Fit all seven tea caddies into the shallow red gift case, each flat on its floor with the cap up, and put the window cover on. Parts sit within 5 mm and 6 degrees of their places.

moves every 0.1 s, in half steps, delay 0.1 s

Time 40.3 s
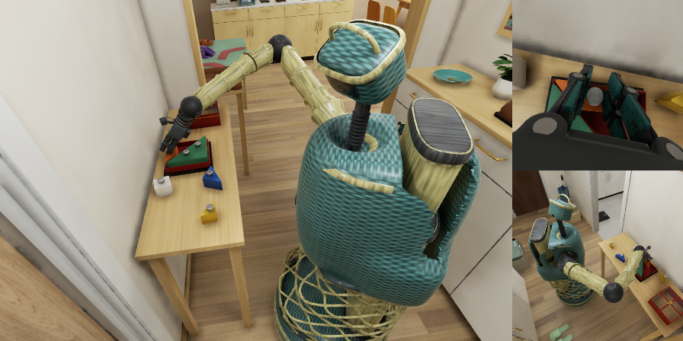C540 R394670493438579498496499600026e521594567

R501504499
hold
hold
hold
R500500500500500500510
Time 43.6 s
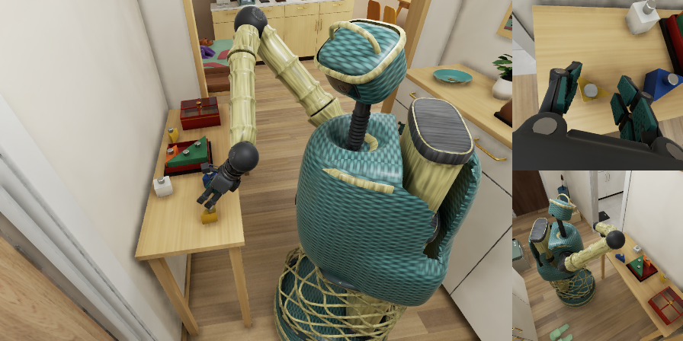C540 R452663412442580515526500597056e493556506

hold
R490512498
R482526498
R482540498
R489542500
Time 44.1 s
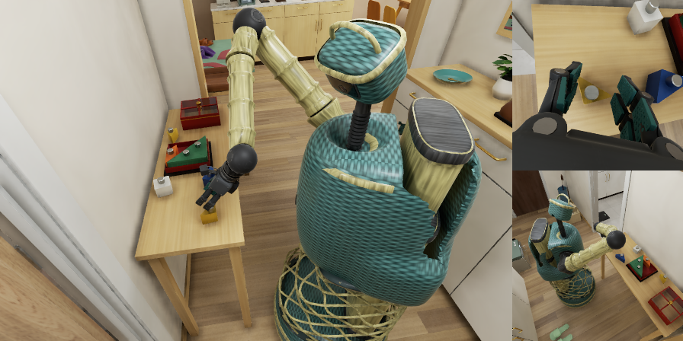C540 R449667411442580515526500597056e490558505

R496534499
R499522499500500500460
R500512500
hold
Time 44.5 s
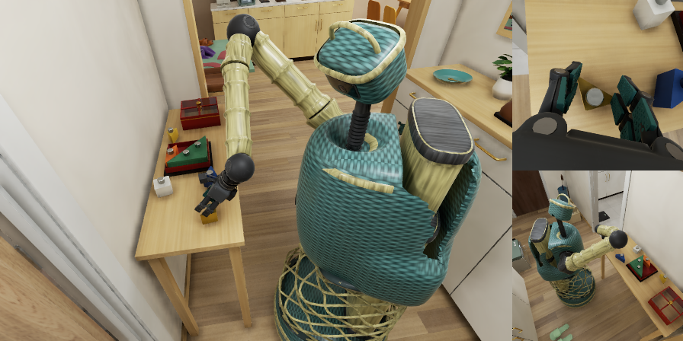C540 R448674411442580515526500597046e486561503

hold
hold
hold
hold
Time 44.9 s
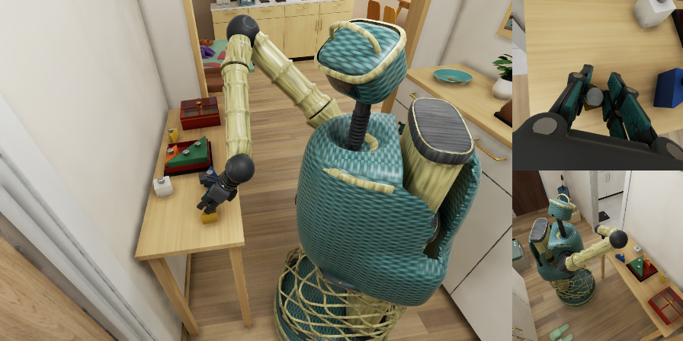C540 R448674411442580516526500597026e486561503

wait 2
R499480501
R499456504
R494432514500498500500
R488418525500494500500e556482563
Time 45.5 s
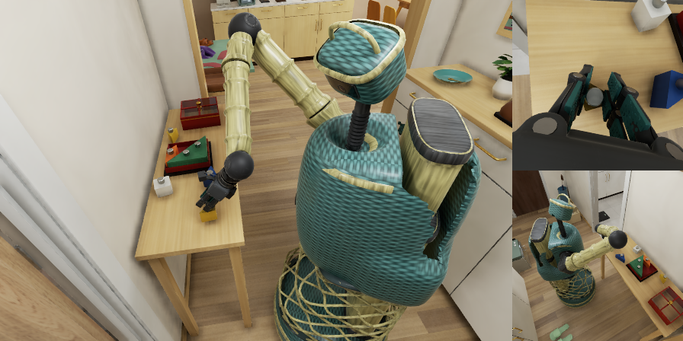C540 R448666413442580515525500597026e492558507

R478414544500490500500e564494589
R469422563500486500500
R461440577500482500500
R456456584501480501500
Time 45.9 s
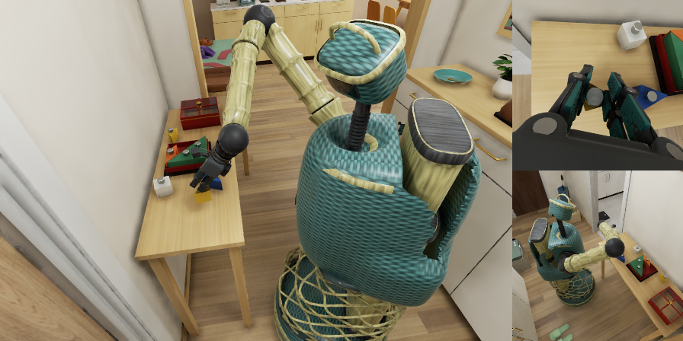C540 R441649425441580509515500599026e506559528

R454472590501480501500
R452480594500480500500
R453490596499478501500
R453496596499478501500
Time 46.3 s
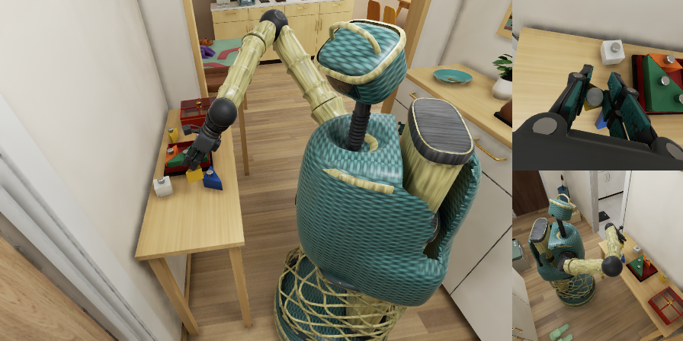C540 R431645445441580499499500600026e519570551

R452498594501478501500
R452498594501480501500
R452500594500480500500e544568566
R452500597500478500500
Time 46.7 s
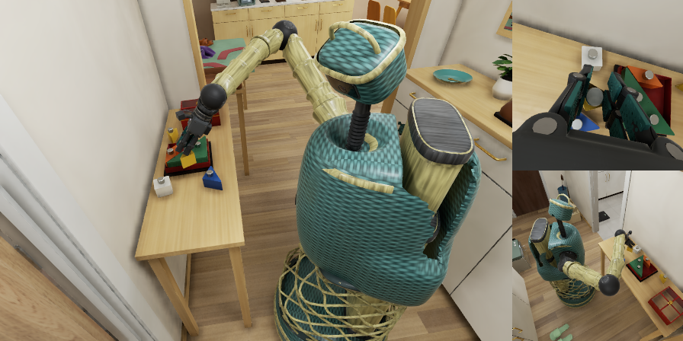C540 R421645466441580490483500599026e529584566

R452502597501478501500
R452506594501478501500
R453510593500480500500
R454516590500480500500
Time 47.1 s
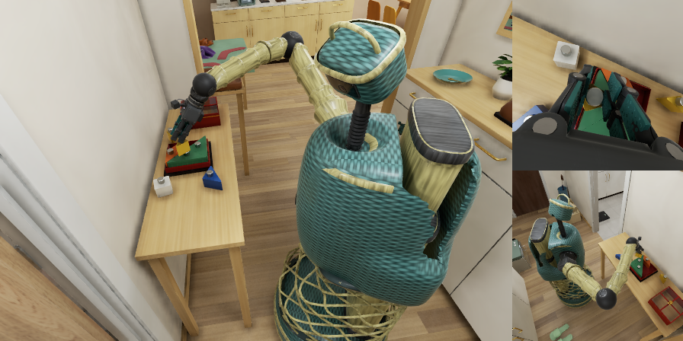C540 R412646485443580481469500595026e536597575

R462524579501482501500
R469530563501486501500
R480530539500492503500
R490528518500496500500
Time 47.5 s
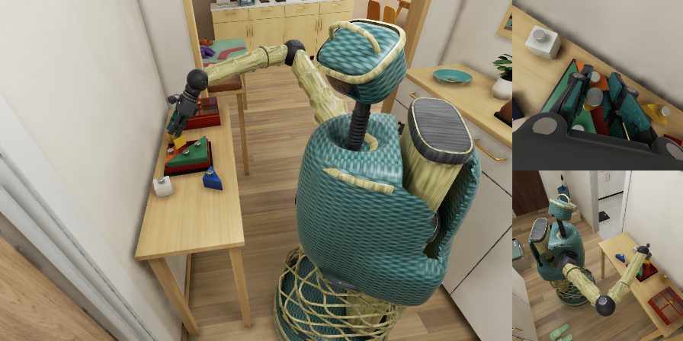C540 R404652501446580474457500590026e538605579

R497518506
hold
hold
hold
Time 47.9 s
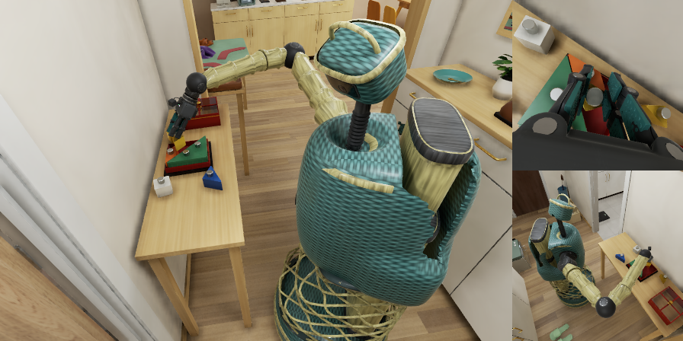C540 R403655502446580474456500590026e538606579

R501508496
R500518494
R500526494501498501500
R501530496
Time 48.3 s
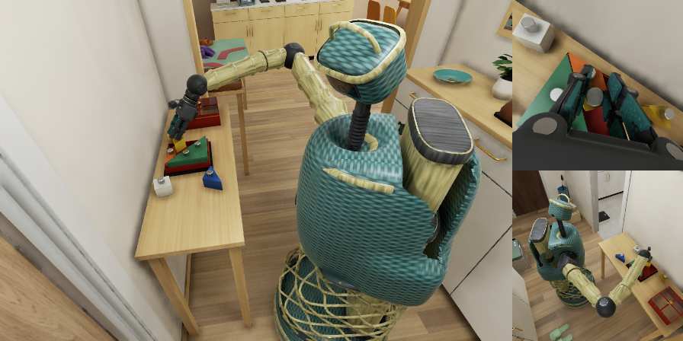C540 R403658501446580474456500590026e537607579

R501532496500500500500
R501532496
R500530497
R500526497e496516504
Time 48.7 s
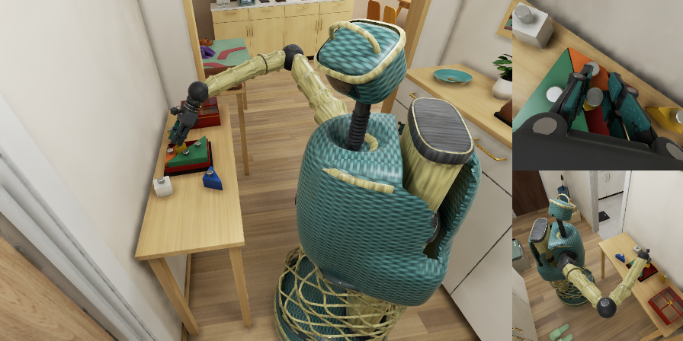C540 R404666501446580474456500590026e536609580

R500520494
R499518493
R499514496
R500510497
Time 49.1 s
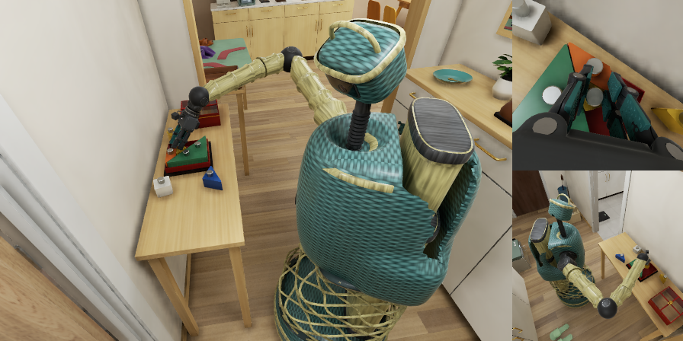C540 R403670500446580474456500590026e535611580

hold
hold
hold
R499498499500500500510
R500496500500500500509
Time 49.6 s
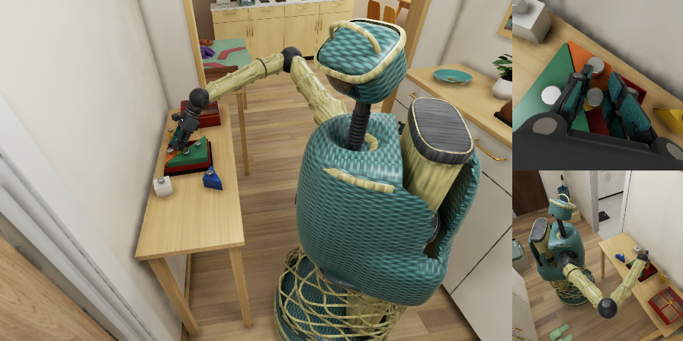C540 R403670500446580474456500590026e535611580

hold
R501494499
R500476497
R500456494
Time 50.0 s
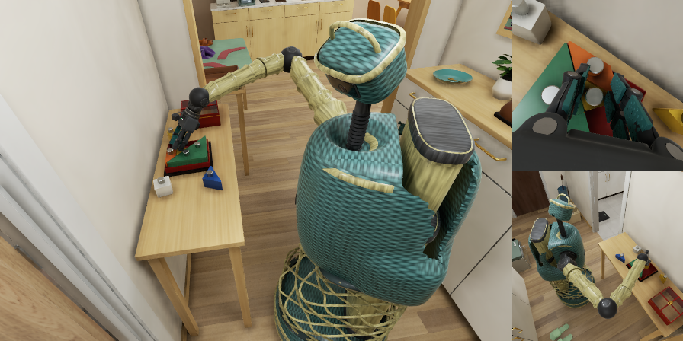C540 R403668500446580474456500590035e536610580

R498440475
R494434450500502500500
R490446421499502501500
R490466401499502501521
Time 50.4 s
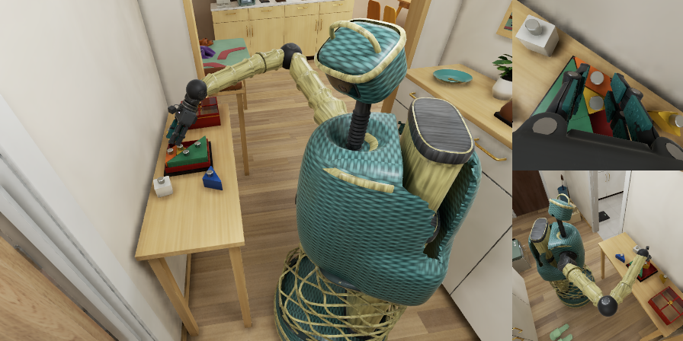C540 R402655490446580474457500590035e531602576

R490486392500504503500
R487496390e434464452
R489506391499502501500e433472451
R489514397499504501500e431478450
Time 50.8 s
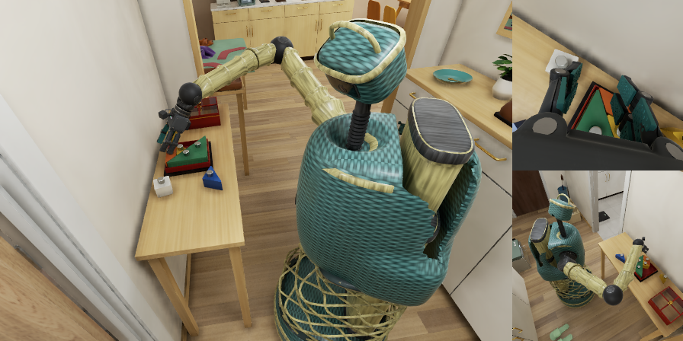C540 R400654470444579475459500591056e517594565

R491526411e440482455
R492536429499502501500
R495538458
R499532482499500501500
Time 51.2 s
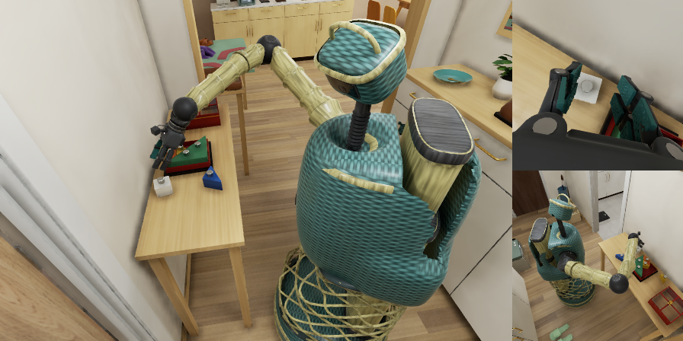C540 R398661451443579476461500592056e506592557

R500518494
hold
hold
hold
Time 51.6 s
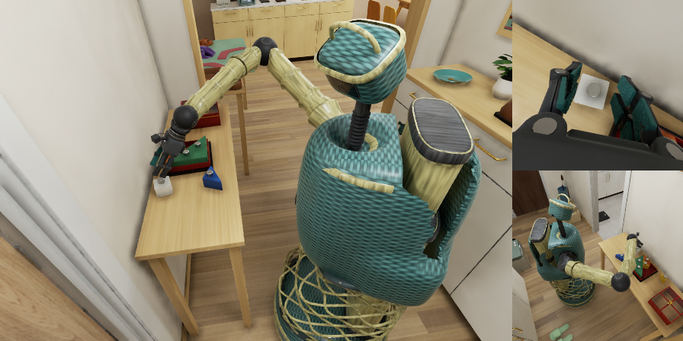C540 R398663451443578475461500592056e505593557

R490512496
R480526491
R480538491
R486542494
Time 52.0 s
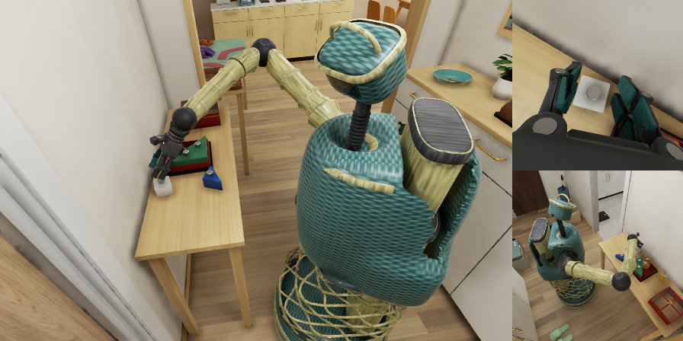C540 R395667450443578475461500592056e501595555

R494534497
R499524499500500500460
R500510500
R500504500
